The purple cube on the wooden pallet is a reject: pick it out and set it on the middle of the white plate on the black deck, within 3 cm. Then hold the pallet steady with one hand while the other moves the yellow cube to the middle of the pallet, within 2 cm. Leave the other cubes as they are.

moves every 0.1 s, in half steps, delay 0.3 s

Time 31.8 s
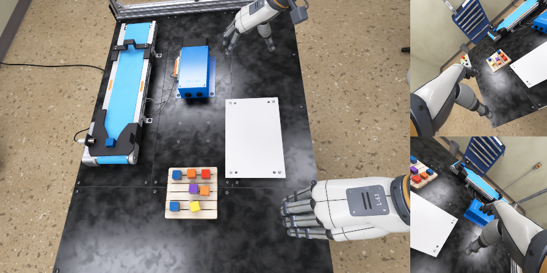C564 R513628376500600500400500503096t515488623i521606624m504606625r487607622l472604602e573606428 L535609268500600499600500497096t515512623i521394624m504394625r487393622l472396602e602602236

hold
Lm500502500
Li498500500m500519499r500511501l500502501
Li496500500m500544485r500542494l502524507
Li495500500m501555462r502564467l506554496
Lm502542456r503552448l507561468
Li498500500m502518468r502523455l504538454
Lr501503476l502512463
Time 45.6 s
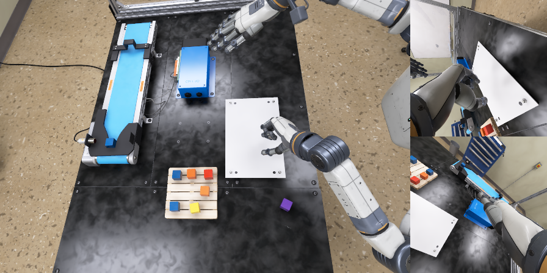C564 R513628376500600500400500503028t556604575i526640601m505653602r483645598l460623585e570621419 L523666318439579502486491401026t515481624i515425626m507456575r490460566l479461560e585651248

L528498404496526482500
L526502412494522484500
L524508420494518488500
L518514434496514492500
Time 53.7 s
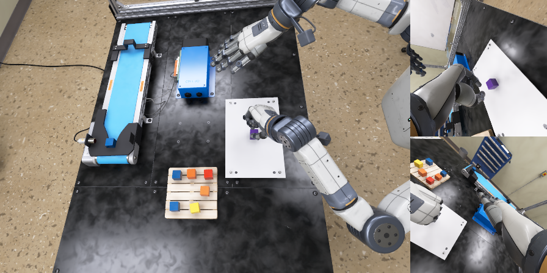C564 R515639363497600499401497489028t556604575i526640601m505653602r483645598l460623585e569626419 L511665329453588496501496400011t515471624i516434625m506457574r490460565l479461559e571648263

R512560428500478504500 L436492422500488514500
R512562428498478504500 L436490424500488514500
R510562428498478504500 L436492424500488514500
R506560430498480504500 L438492424500488514500e500490498
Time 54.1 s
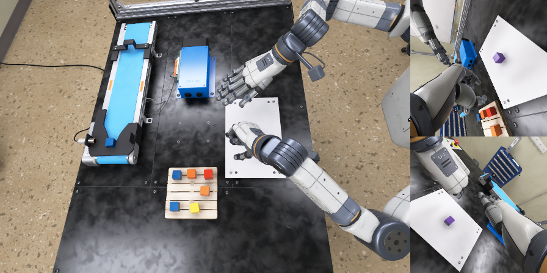C564 R517651349495600499403495475028t556604575i526640601m505653602r483645598l460623585e567631415 L499661315447584493508497400018t515476625i515430626m506456574r490460566l479461559e572647261

R498562430498482504500 L438494422500488514500e494484502
R488564434500482502500 L438498424498490514500
R476558444500486502500 L442508432498492512500
R466548458498492502500 L450516442500492508500
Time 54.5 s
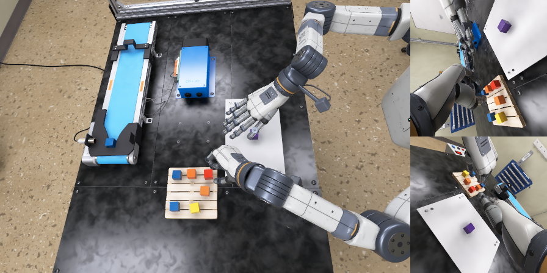C564 R518666331492600496410491458028t556604575i526640601m505653602r483645598l460623585e564640407 L483659295439578488519499402018t515476625i515430626m506456574r490460566l479461559e572644260

R466536472498496502500 L462520454500494506500
R470524484500498502500 L474520470
R482514492 L486514484
R492506496 L494506494
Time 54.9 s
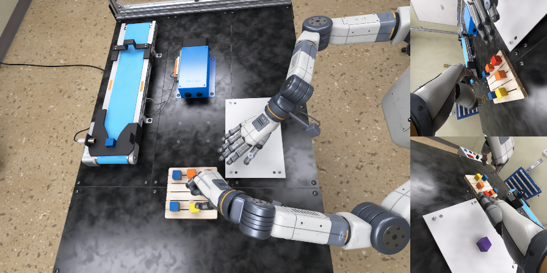C564 R512677321492600495413491451028t556604575i526640601m505653602r483645598l460623585e563644398 L472662282435574484524500403018t515476625i515430626m506456574r490460566l479461559e569643265

L498502498
hold
hold
R494512496e502514494 L502514498500502500500
